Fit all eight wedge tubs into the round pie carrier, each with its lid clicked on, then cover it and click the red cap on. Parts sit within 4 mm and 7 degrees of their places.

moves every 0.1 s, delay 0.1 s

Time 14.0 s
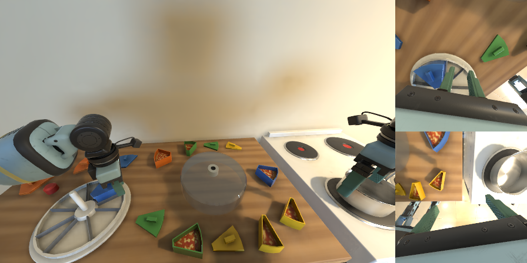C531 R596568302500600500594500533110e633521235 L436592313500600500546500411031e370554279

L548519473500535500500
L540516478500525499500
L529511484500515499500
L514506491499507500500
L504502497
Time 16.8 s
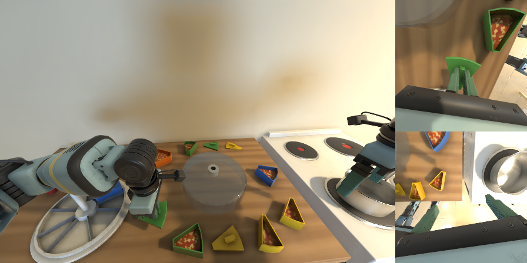C531 R596568302500600501594500533110e633521235 L466598300500600500506500400011e389560295

L550483495499489500500e549477525
L554494494500495499500e554490520
L545504495500498499500
L532507496
L516506498
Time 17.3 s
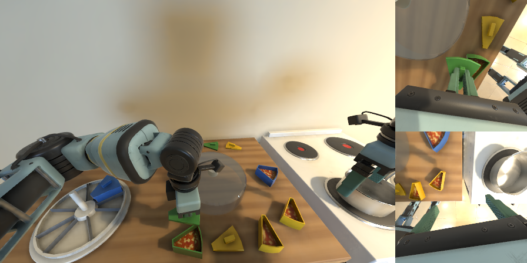C531 R596568302500600500594500533110e633521235 L490592297499600499520500402011e414550306

hold
hold
hold
L498501491
L497504481
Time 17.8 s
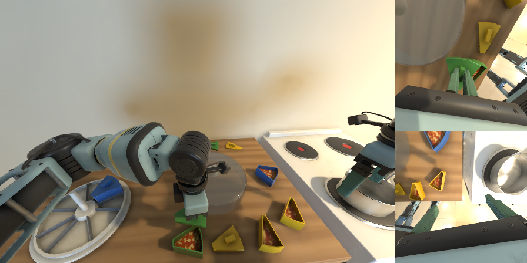C531 R596568302500600500594500533110e633521235 L493593297500600500520500402011e418551307

L496507476500501500500
L497510476
L498513484
L499514493
L499512498
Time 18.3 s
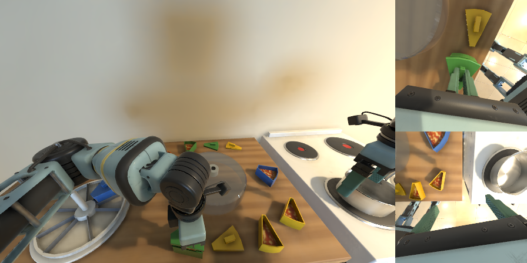C531 R596568302500600500594500533110e633521235 L491598286500600500519500402011e418554307

L500509500
L500508500
L500508500
L500509500
L500509500
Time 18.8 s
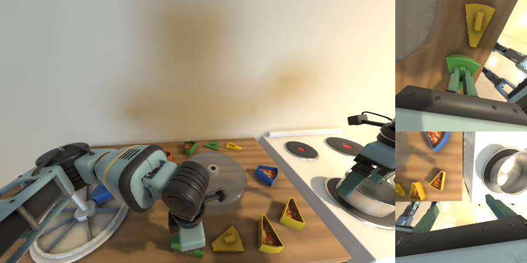C531 R596568302500600500594500533110e633521235 L491603286500600500519500402011e418558307

L500512500
L500515500
L500515500
hold
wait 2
L500506500
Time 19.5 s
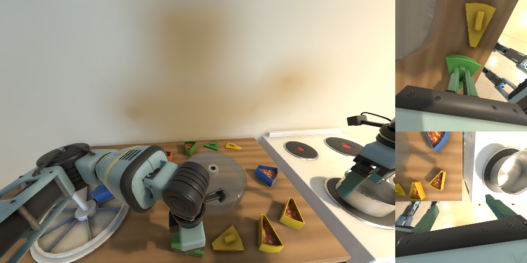C531 R596568302500600500594500533110e633521236 L491604286500600500519500402011e418558307

L499497500
L493486501500497500500
L484476503500493500500e483482498
L466473505500483500500
L450473507500473500500
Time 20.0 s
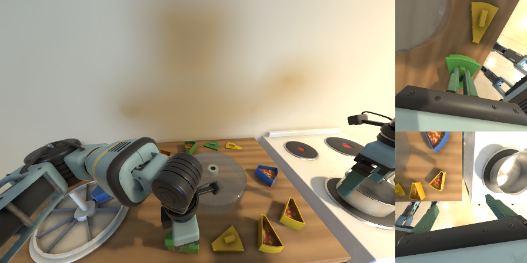C531 R596568302500600501594500533110e633521235 L486597287500600500527500404011e414555306

L441476508500466500500
L441478509499462500500
L445480508499460500500
L448481507500460501500
L451482507500460501500e454487461
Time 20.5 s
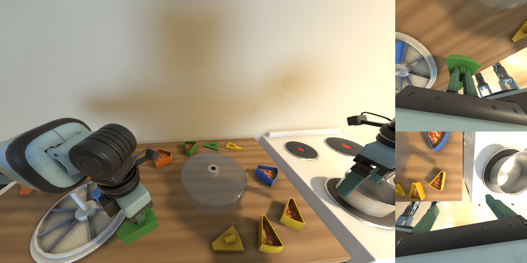C531 R596568302500600500594500533110e633521235 L456585291501600500581499442011e383548292

L453483507500460500500e460488459
L454484506500460500500e466493459
L455484506500460501500e470494460
L456484506500459501500
L456484506500459500500
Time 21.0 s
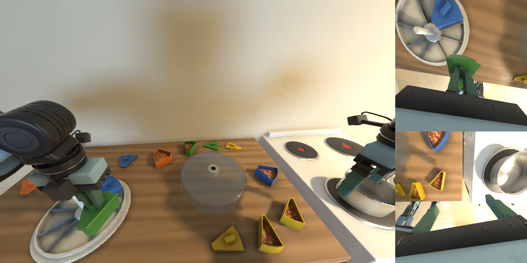C531 R596568302500600500594500533110e633521235 L431576293501600500599500514011e363542270

L456484506500460500500
L456485506500461500500
L455486506500460500500
L454487506500460501500
L451491507500460501500
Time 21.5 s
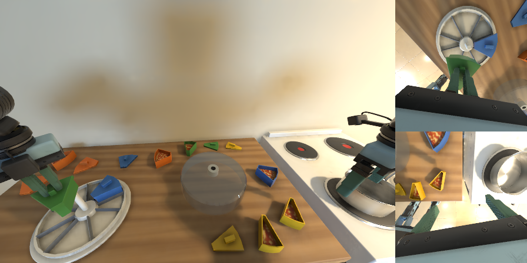C531 R596568302500600500594500533110e633521235 L407568296501600500561499579011e354542250

L450499507500461500500
L454514506500463500500
L462530505500465501500
L475547503500466501500e496504476
L487557502501469501500e498504481
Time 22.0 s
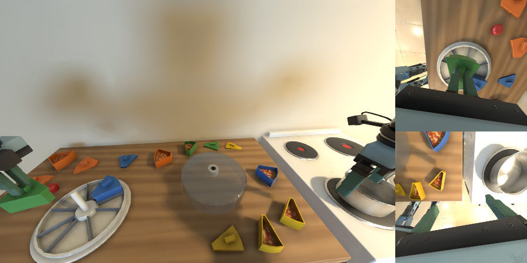C531 R596568302500600500594500533110e633521235 L383575299501600500494500600011e351543235

L496550501501477501500e499501489
L500536500500486500500e499502495
L502519500500494500500e500501499
L501506500501498500500
hold
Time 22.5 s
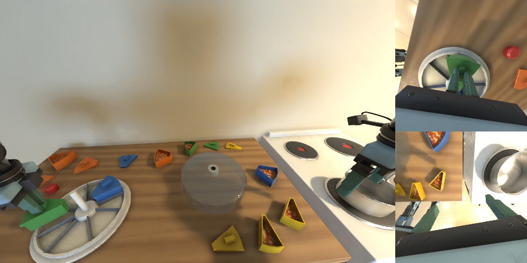C531 R596568302500600500594500533110e633521235 L381595299500600500464500593011e350544229

hold
hold
L501501500
L504505499
L507509499
L506510500
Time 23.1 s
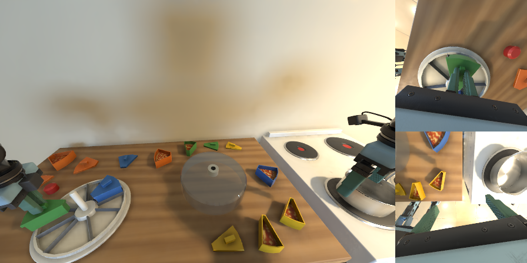C531 R596568302500600500594500533110e633521235 L382595299500600501464499593011e350543229

L502510500
L500510500
L500510499
L500506500
hold
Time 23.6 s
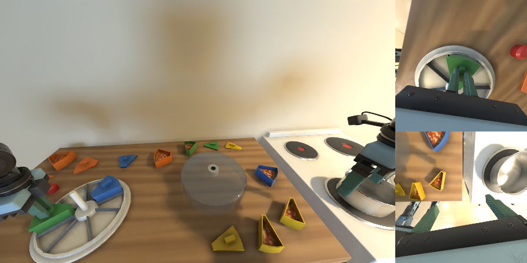C531 R596568302500600500594500533110e633521235 L383601299500600501464499593011e350544230

hold
hold
L500501500
L500499500
hold
L500500500500500500520
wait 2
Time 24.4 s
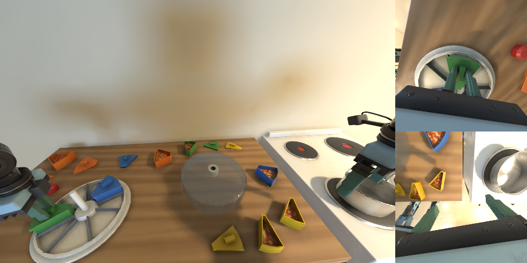C531 R596568302500600500594500533110e633521235 L383601299500600501464499593028e350543230

hold
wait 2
L500489500
L499480503
L495480514500502500500
L490486527500504500500
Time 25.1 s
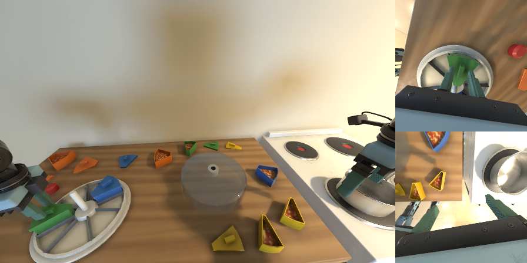C531 R596568302500600500594500533110e633521235 L383596300500600501464499593031e350543230

L486491542499507500500
L482495553499510500500
L480500558500511500500
L480504557500511500500
L480508556500508501500e519503548
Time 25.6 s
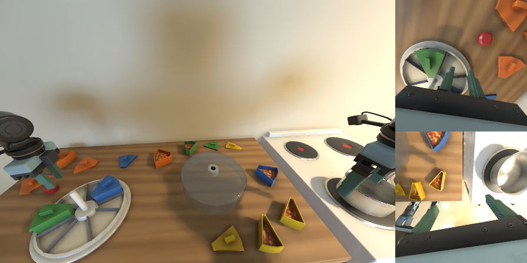C531 R596568302500600500594500533110e633521235 L375592323501600500477500597031e353545249

L480512555501505501500e522501546
L482514552501503501500
L483516546
L485514539
L489511531
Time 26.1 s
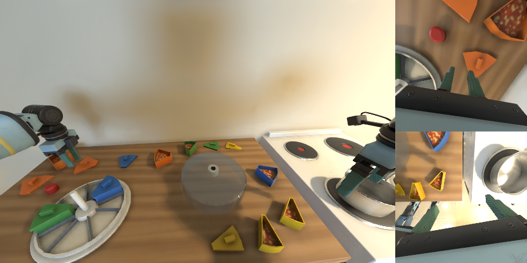C531 R596568302500600500594500533110e633521235 L364598351501600500486500599031e366548275

L493507520
hold
hold
L499500500
L499500500500500500500
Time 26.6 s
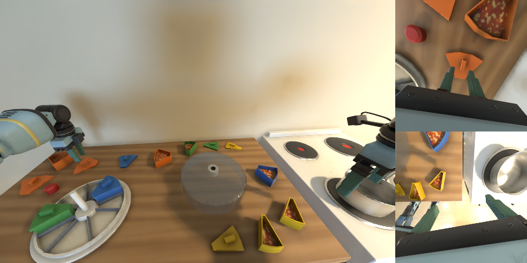C531 R596568302500600500594500533110e633521235 L361601360500600500486500599031e374549284

hold
hold
L499506502500499500500
L498514504500498500500
L498521504500498500500
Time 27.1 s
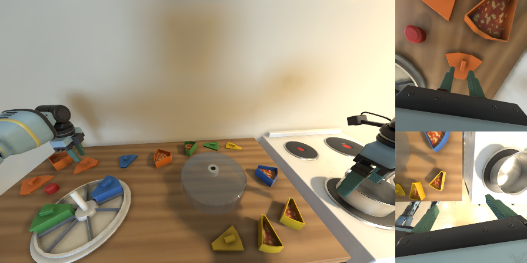C531 R596568302500600500594500533110e633521235 L360602361500600501486500599031e375549285

L499524502
L500521500
L500514499
L500508500
L500504500
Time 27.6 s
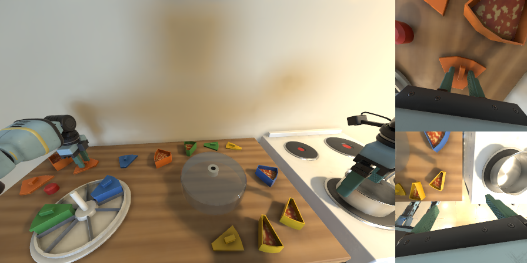C531 R596568302500600500594500533110e633521235 L360612362500600501484500599031e377553286

L500504500500500500469
hold
hold
hold
hold
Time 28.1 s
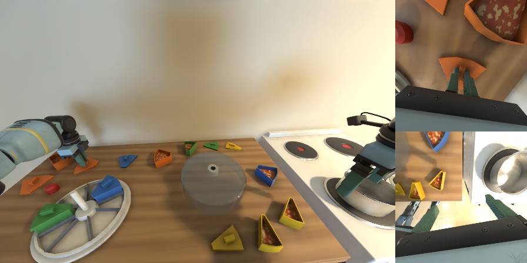C531 R596568302500600500594500533110e633521236 L360612362501600501484499599011e377554287

hold
L502495501
L507485501
L524475503e496487498
L542472503
L555475504
